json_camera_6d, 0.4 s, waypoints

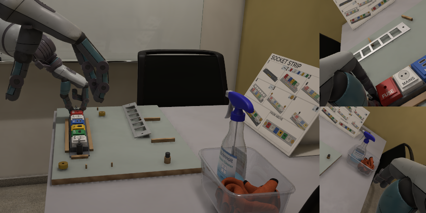R -181 -28 620, -5 95 31, 97 -3 24, 119, tips 21 -14 152, 30 130 154, 6 130 155. L -312 10 1324, -3 95 30, -97 4 -24, 3, tips 22 -41 153, 24 -74 155, 9 -55 79. Base. Camera 487, 5 -95 -31
{"right": {"position": [-0.181, -0.028, 0.620], "rotation": [-0.239, -0.310, 0.920, 0.970, -0.031, 0.242], "gripper": 0.119, "thumb": [0.021, -0.014, 0.152], "index": [0.030, 0.130, 0.154], "middle": [0.006, 0.130, 0.155]}, "left": {"position": [-0.312, 0.010, 1.324], "rotation": [0.237, 0.300, -0.924, -0.971, 0.042, -0.235], "gripper": 0.003, "thumb": [0.022, -0.041, 0.153], "index": [0.024, -0.074, 0.155], "middle": [0.009, -0.055, 0.079]}, "base": [0.000, 0.000, 0.000]}

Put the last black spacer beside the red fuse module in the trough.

{"right": {"position": [-0.181, -0.028, 0.620], "rotation": [-0.239, -0.310, 0.920, 0.970, -0.031, 0.242], "gripper": 0.119, "thumb": [0.021, -0.014, 0.152], "index": [0.030, 0.130, 0.154], "middle": [0.006, 0.130, 0.155]}, "left": {"position": [-0.312, 0.012, 1.324], "rotation": [0.237, 0.300, -0.924, -0.971, 0.043, -0.235], "gripper": 0.000, "thumb": [0.023, -0.051, 0.151], "index": [0.026, -0.063, 0.151], "middle": [0.009, -0.055, 0.079]}, "base": [0.000, 0.000, 0.000]}
